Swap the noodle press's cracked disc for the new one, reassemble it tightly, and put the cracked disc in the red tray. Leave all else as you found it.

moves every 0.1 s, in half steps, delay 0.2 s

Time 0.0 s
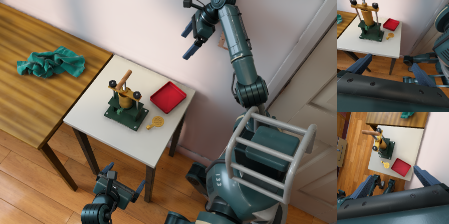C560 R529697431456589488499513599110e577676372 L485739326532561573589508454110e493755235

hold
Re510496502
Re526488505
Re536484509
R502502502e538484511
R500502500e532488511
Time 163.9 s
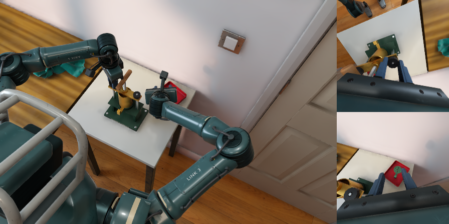C560 R515734413511563577599483500046e556668322 L464737414500600500448500585028e394687389

L500504500500496500500
L500500500500458500500
L500500500500416500500
L500500500500396500500
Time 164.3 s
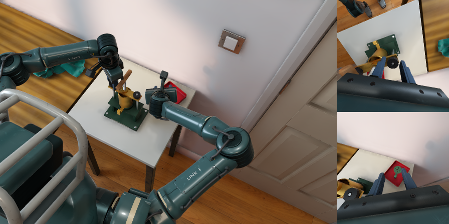C560 R515734413511563577599483500046e556668322 L464738414500600500444500583038e394687389

L500500500500392500500
L500500500500392500500
L500500500500392500500
L500500500500392500500
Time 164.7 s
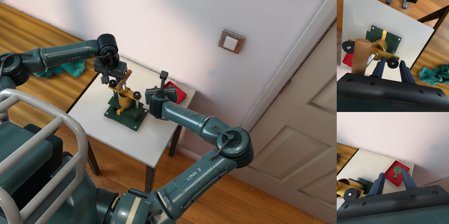C560 R515734413511563577599483500046e556668322 L464738414500600500402500520038e394687389

L500500500500392500500
L500500500500394498500
L500498500500394498500
L500498500500392500500e502494500
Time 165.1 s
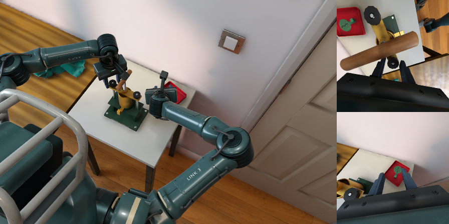C560 R515734413511563577599483500046e556668322 L464738414500600500418500442038e394688389

L500500500500392500500
L500500500500392500500
L498500500500392500500
L500500500500392500500
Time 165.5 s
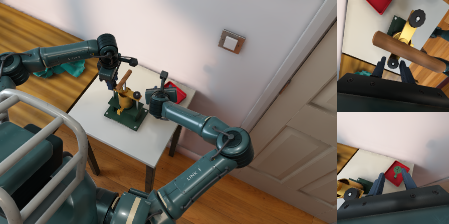C560 R515734413511563577599483500046e556668322 L464738414500600501486501401038e394687389

L500500500500392500500
L500500500500392500500
L500500500500394500500
L500500498500394498500
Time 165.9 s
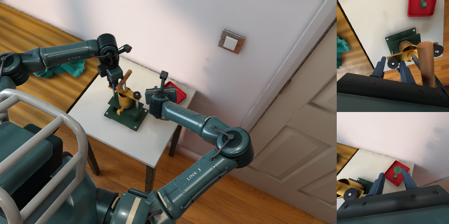C560 R515734413511563577599483500046e556668322 L464738414500600501563501422038e394687389

L500500498500392498500
L500500500500392500500
L500500502498392500500
L500500500498392500500
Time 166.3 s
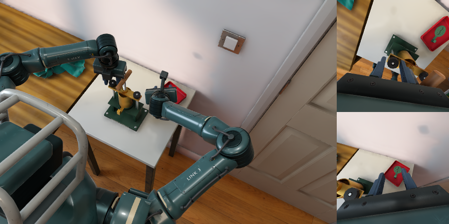C560 R515734413511563577599483500046e556668322 L464738414500600501600500491038e393688389

L500500500500392500500
L500500500500394500500
L500500500500394500500
L500500500500392500500e502494500
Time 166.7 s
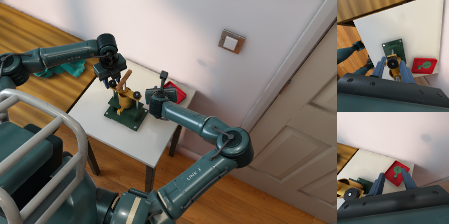C560 R515734413511563577599483500046e556668322 L464738414500600500575500567038e394688389

L500500500500398500462
L500498500500432500500
L500500500500478500500
L500500500500536500500
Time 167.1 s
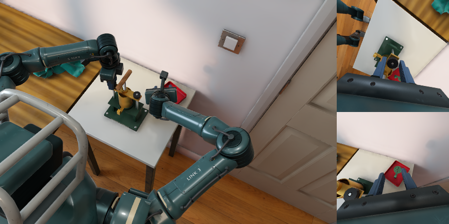C560 R515734413511563577599483500046e556668322 L464738414500600501509499600030e394687389

L500500500500584500500
L500500500500604500500
L500500500500608500500
L500500500500608500500
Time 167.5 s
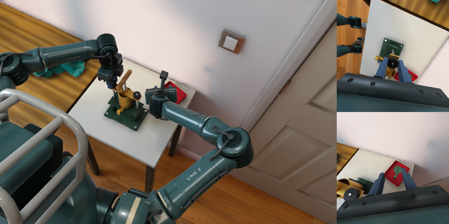C560 R515734413511563577599483500046e556668322 L464738414500600500543500590028e394687389

L500500500500608500500
L500500500500608500500
L500500500500608500500
L500500500500608500500
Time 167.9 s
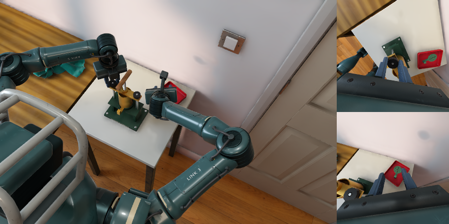C560 R515734413511563577599483500046e556668322 L464738414500600500595500531028e394687389

L500500500502608500500
L500500500502610500500
L500500500500610500500
L498500500500608500500
